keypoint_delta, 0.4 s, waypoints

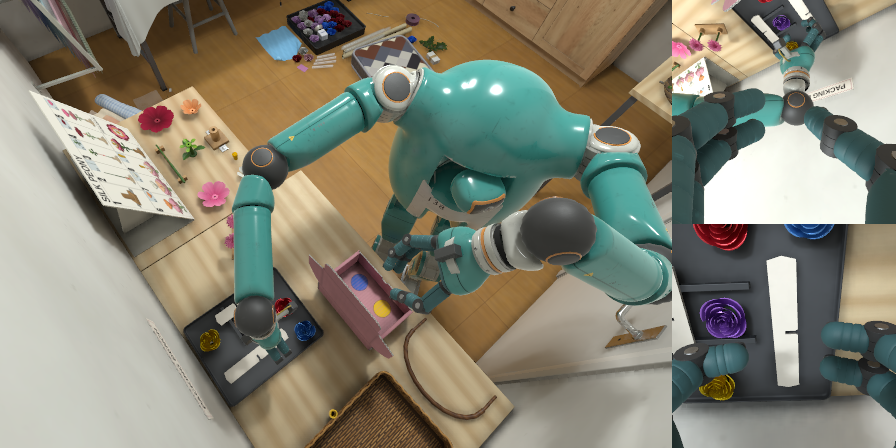R -97 926 145, 0 100 1, 63 0 -77, 42, tips 0 -30 129, 12 29 130, -12 29 130. L 132 554 174, -57 82 1, 0 1 -100, 26, tips 0 22 146, 12 -20 146, -12 -20 146. Base. Camera 1050, 6 90 43, 100 -7 0

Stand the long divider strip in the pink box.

R497562499497499502503499495t500499500i500500500m500500500 L500500500500500495500500504t500500500i500500500m500500500 B500500500
